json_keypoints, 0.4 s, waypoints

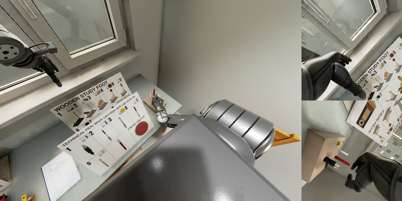R 423 -350 112, 45 -86 -23, 89 45 5, 6, tips 14 26 91, 15 53 92, 5 37 62, -8 34 55, -18 33 50. L 564 75 442, 0 0 -100, -100 0 0, 81, tips 13 10 103, 18 -89 104, 3 -90 105, -11 -90 102, -24 -88 86. Base. Head -36 55. Camera 111 -43 710, 46 -34 -82, -59 -81 0
{"right": {"points": [368.5, -246.1, 140.1, 410.8, -355.6, 111.8, 434.3, -343.6, 113.0], "thumb": [14.2, 26.1, 90.9], "index": [14.7, 53.3, 92.1], "middle": [5.3, 36.8, 62.2], "ring": [-8.5, 33.7, 55.0], "little": [-18.3, 33.4, 49.5]}, "left": {"points": [563.8, 75.1, 562.0, 513.2, 75.2, 442.1, 613.8, 75.2, 441.9], "thumb": [12.6, 10.3, 103.3], "index": [17.7, -89.1, 104.2], "middle": [3.3, -89.6, 105.2], "ring": [-10.5, -90.1, 102.1], "little": [-23.7, -87.9, 85.7]}, "base": [0.0, 0.0, 0.000], "head": [-0.630, 0.965]}

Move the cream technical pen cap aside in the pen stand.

{"right": {"points": [370.4, -258.4, 184.9, 410.3, -361.6, 136.6, 433.8, -349.6, 137.6], "thumb": [14.4, 25.4, 90.9], "index": [14.7, 53.2, 92.0], "middle": [5.3, 37.0, 62.0], "ring": [-8.5, 33.6, 55.1], "little": [-18.2, 33.4, 49.6]}, "left": {"points": [563.8, 75.1, 562.0, 513.2, 75.2, 442.2, 613.8, 75.3, 441.9]}}
